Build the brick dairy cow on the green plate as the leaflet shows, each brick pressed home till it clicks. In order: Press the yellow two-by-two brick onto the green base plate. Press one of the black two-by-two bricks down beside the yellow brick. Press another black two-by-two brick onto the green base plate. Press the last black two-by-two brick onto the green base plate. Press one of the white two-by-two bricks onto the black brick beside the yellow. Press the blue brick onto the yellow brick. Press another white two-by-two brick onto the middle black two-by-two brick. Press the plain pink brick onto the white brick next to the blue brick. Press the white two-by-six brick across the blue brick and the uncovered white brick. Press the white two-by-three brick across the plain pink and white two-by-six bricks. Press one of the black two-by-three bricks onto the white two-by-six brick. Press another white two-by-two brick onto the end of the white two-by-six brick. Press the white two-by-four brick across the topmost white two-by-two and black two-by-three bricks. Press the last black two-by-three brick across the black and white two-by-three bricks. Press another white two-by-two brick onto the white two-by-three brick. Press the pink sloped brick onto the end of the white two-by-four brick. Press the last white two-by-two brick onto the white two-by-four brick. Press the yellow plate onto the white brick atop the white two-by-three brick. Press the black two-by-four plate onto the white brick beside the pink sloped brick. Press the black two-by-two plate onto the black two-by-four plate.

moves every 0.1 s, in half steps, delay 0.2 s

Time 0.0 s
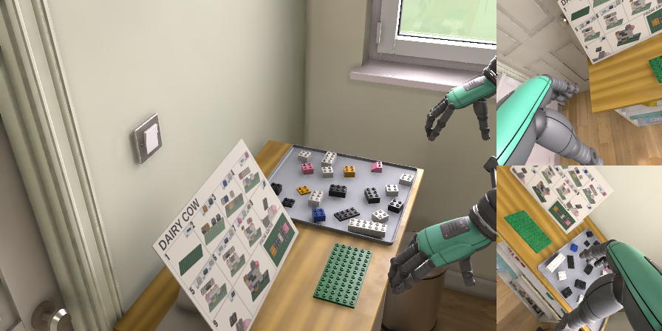C533 R611650506501600500401501512096t515488623i521606624m504606625r487607622l472604602e681671514 L567658406500600500599500489096t515512623i521394624m504394625r487393622l472396602e591629319

hold
B500497501
B502488504
B504476508
B506463512
B507453516
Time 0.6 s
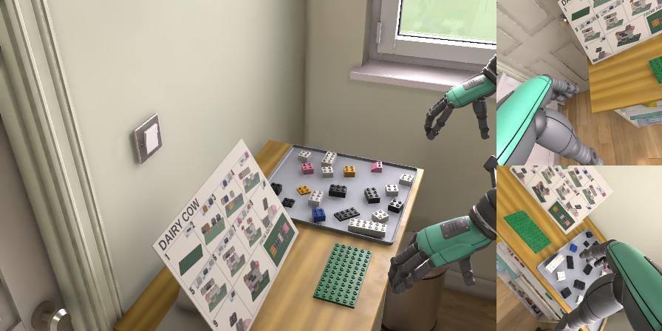C533 R610650507500600500401500511096t515488623i521606624m504606625r487607622l472604602e681671516 L567658407500600501599500489096t515512623i521394624m504394625r487393622l472396602e591629320

L500500508 B509446518
B510442520
B510441520
B509443520
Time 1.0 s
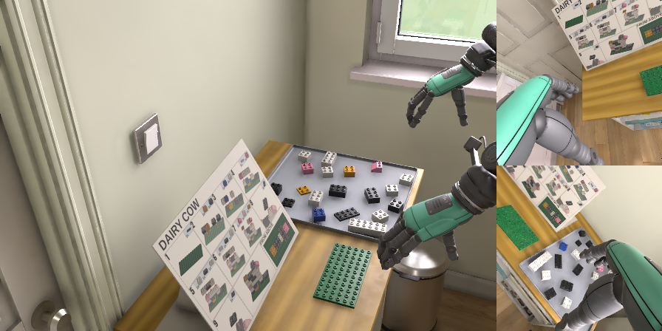C533 R604650525500600500400501507096t515488623i521606624m504606625r487607622l472604602e675671534 L566658423500600500600500494096t515512623i521394624m504394625r487393622l472396602e593629334

B508447518
B507454516
B506463513
R501496494 B504475509
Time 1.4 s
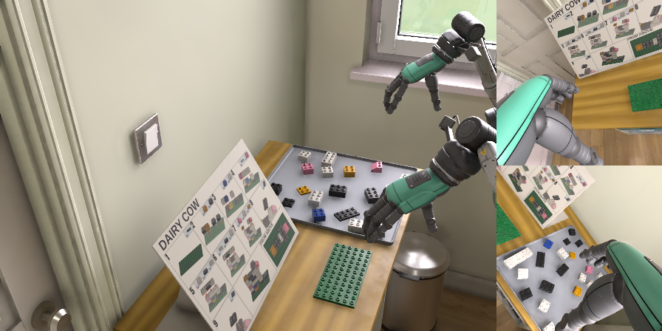C533 R595651545501600499400501501096t515488623i521606624m504606625r487607622l472604602e665671557 L562658440500600500600500499096t515512623i521394624m504394625r487393622l472396602e594629354

B502487504
hold
hold
hold
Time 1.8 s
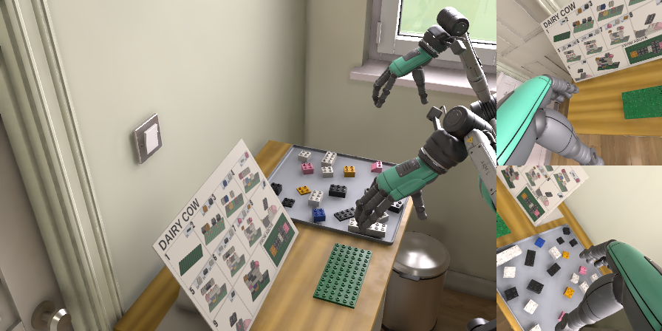C533 R591651553501600499400501499096t515488623i521606624m504606625r487607622l472604602e660671569 L561658448500600500600500502096t515512623i521394624m504394625r487393622l472396602e595629363

hold
hold
hold
Rr500497501
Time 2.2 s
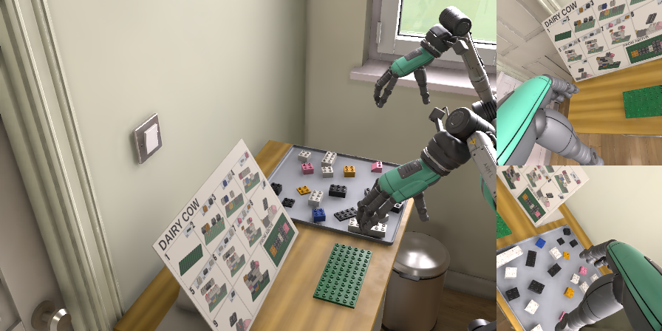C533 R591650551501600500400501499096t515488623i521606624m504606625r487607622l472604602e660671568 L561658446500600500600500501096t515512623i521394624m504394625r487393622l472396602e595629363

Ri501500500m501500500r500476499l501488505
Ri502500500m502500500r501442481l505457504
Ri502500500r502442455l507438480
Rr503465451l505452456
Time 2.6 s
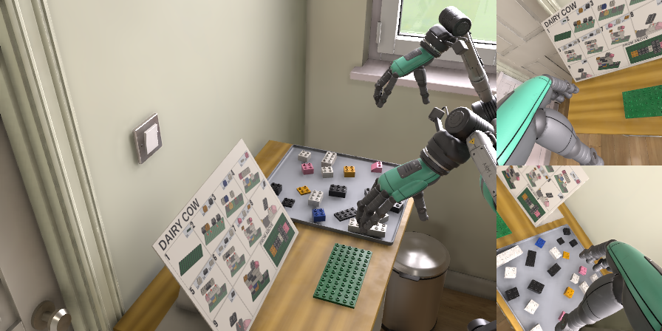C533 R591650551501600500400501499096t515488623i522605624m505606625r487588622l473595606e660671569 L561658446500600500600500501096t515512623i521394624m504394625r487393622l472396602e595629363

Rl502481459
Rl500499478
Rl500501493
R498504501t500504501i500493501m500496500r500501496l501501496 L502498499
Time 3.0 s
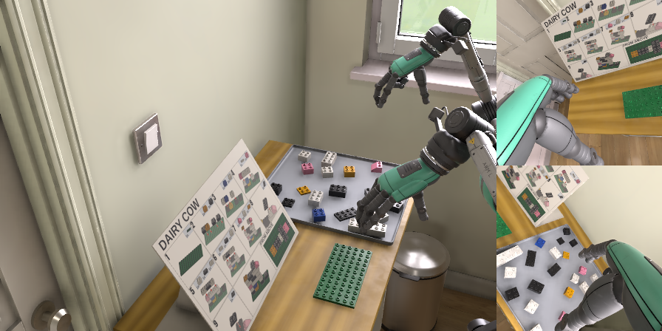C533 R591650552501600500400501499096t515488623i523606624m506606625r490539571l478538565e660671569 L561658447500600500600500501096t515512623i521394624m504394625r487393622l472396602e595629363

R492518508t500509501i500488501m500491500 L506494491
R485536519t500511501i500486500m500488500e517520498 L515486479
R476558531500502500500t500513500i501488500m500488500e521534497 L527476463
R468574540t500512500i501490500m500488500e522540495 L537468449
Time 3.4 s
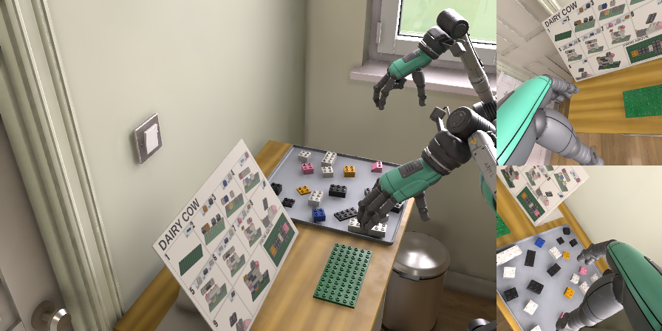C533 R590653553501600500400501499088t515495624i523595625m506600625r490540567l479539559e661671568 L562657445500600500600500501096t515512623i521394624m504394625r487393622l472396602e595629363

R462586547500504500500t500511500i500494500m500489500e532536493 L545462439
R462594549500506500500t500506500i500497500m501495500e527536490 L549460431e522498468
R460594550t500502500m501500500e525530489 L549456429e539498447
R460596550502504500500t500510500i500494500m500496500r500500498l500500499e521528490 L549460431e545500449
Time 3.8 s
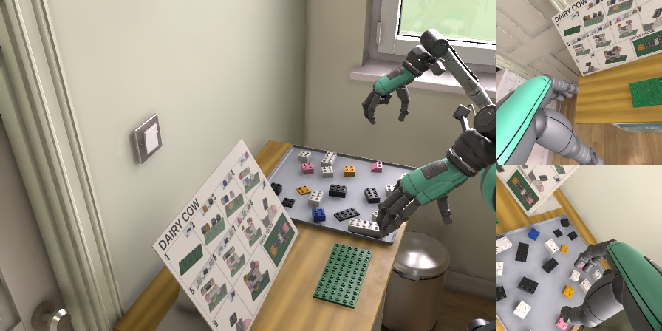C533 R583668561501600499400501501060t515509624i524583625m506585625r490540567l479539559e666678567 L569651435500600500600500502096t515512623i521394624m504394625r487393622l472396602e600629354

R459598552502506500500t500501500i500499500m500499500r500500499l500500501e512526493 L544464436
R458592550i500501500m500499500l500500501e510522494 L537464447
R460594550502504500500r500500501 L528474461
R462594549502504500500 L518484477
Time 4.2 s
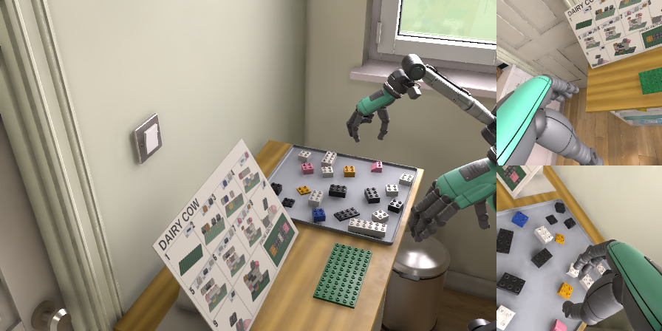C533 R575688571501600499400501504053t515514624i524581625m506583625r490540565l479539559e669684566 L578643421500600501600500502096t515512623i521394624m504394625r487393622l472396602e608629344

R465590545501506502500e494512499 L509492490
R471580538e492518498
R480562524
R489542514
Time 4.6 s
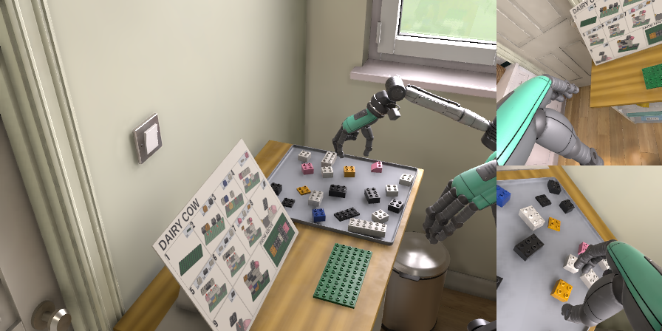C533 R568707580501600500400501507056t515511624i524582625m506583625r490540566l479539560e669686565 L581640417500600500600500502096t515512623i521394624m504394625r487393622l472396602e611630340

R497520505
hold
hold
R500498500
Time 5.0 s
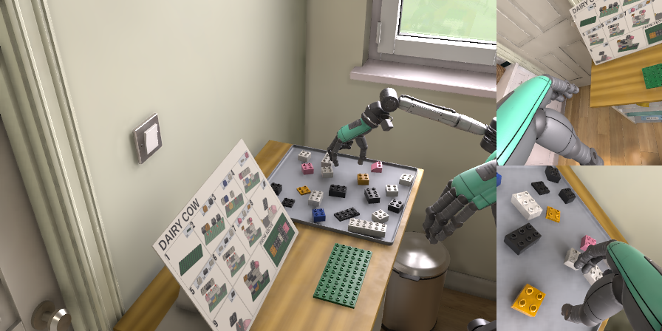C533 R566715583500600500400500507056t515511624i524582625m506583625r490540566l479539560e669688565 L581640417500600500600500502096t515512623i521394624m504394625r487393622l472396602e611630340

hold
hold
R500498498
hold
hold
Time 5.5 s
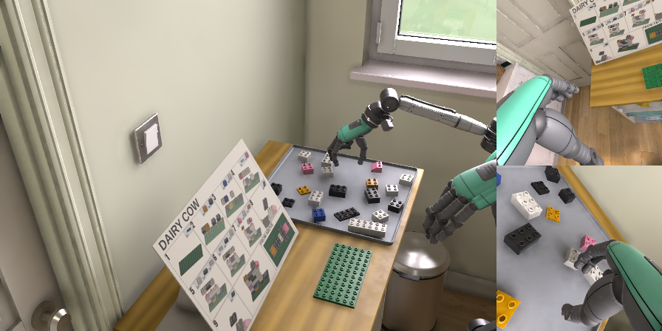C533 R566714583500600500400500507056t515511624i524582625m506583625r490540566l479539560e669688565 L581640417500600500600500502096t515512623i521394624m504394625r487393622l472396602e611630340

R509496488
R520492474
R535488455500502500500
R547486441
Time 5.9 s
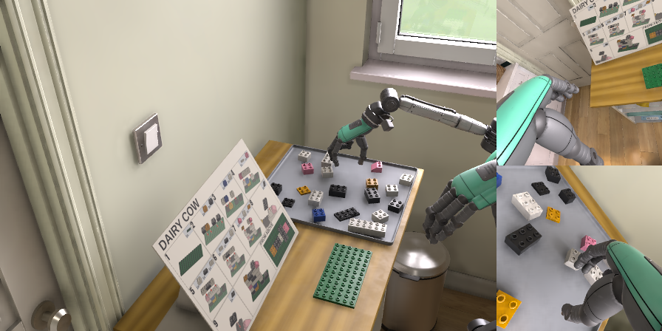C533 R566714582500600500400500507056t515511624i524582625m506583625r490540566l479539560e669688565 L581640417500600500600500502096t515512623i521394624m504394625r487393622l472396602e611630340

R550490434500502498500
R547496437500502498500e547514476
R535508455
R520516474
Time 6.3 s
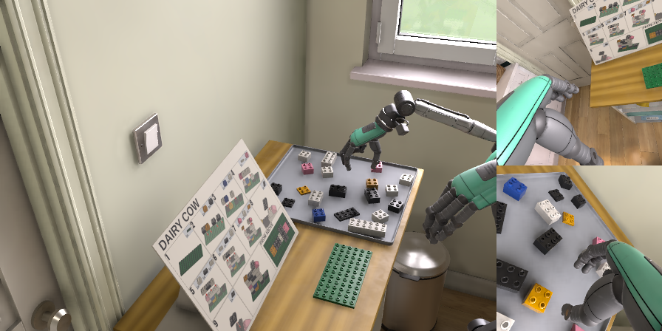C533 R574712571500600500400500508056t515511624i524582625m506583625r490540566l479539560e677692561 L581640417500600500600500502096t515512623i521394624m504394625r487393622l472396602e611630340

R509514490
R503506497
hold
hold
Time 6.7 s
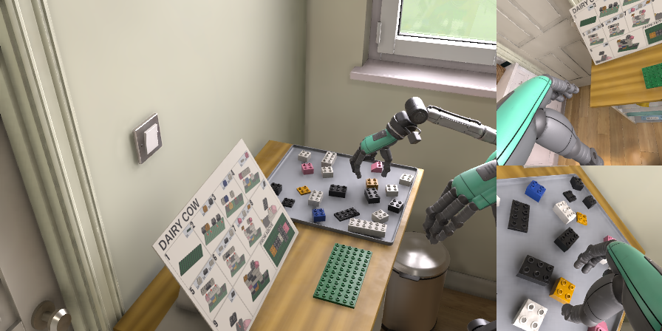C533 R579714564500600501400500509056t515511624i524582625m506583625r490540566l479539560e683694557 L581640417500600500600500502096t515512623i521394624m504394625r487393622l472396602e611630340

R502514500t500503500i500497500m500497500
R502528500498500500500t500505500i500495500m500495500
R502534500t500505500i500495500m500495500
R500526500t500504500i500495500m500495500
